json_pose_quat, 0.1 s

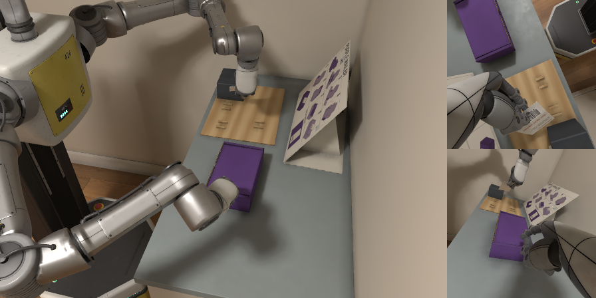R 608 -179 913, -17 23 -96, 39 91 15, 0, tips 27 85 102, 31 119 131, 6 44 69, -11 40 64. L 583 294 975, -17 75 -64, -16 62 77, 0, tips 17 -43 133, 25 -56 135, 7 -54 135, -11 -46 60. Base. Camera 773 -782 1689, -17 72 -68, 97 22 -1
{"right": {"position": [0.608, -0.179, 0.913], "rotation": [0.107, -0.189, -0.971, -0.100], "gripper": 0.000, "thumb": [0.027, 0.085, 0.102], "index": [0.031, 0.119, 0.131], "middle": [0.006, 0.044, 0.069], "ring": [-0.011, 0.040, 0.064]}, "left": {"position": [0.583, 0.294, 0.975], "rotation": [0.043, 0.108, -0.899, -0.423], "gripper": 0.000, "thumb": [0.017, -0.043, 0.133], "index": [0.025, -0.056, 0.135], "middle": [0.007, -0.054, 0.135], "ring": [-0.011, -0.046, 0.060]}, "base": [0.000, 0.000, 0.000]}

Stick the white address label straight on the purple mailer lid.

{"right": {"position": [0.607, -0.179, 0.913], "index": [0.031, 0.118, 0.132], "middle": [0.006, 0.043, 0.069], "ring": [-0.011, 0.040, 0.063]}, "left": {"position": [0.582, 0.268, 0.973], "rotation": [0.010, 0.032, -0.901, -0.433], "thumb": [0.017, -0.054, 0.130], "index": [0.024, -0.051, 0.133], "middle": [0.006, -0.050, 0.133]}}
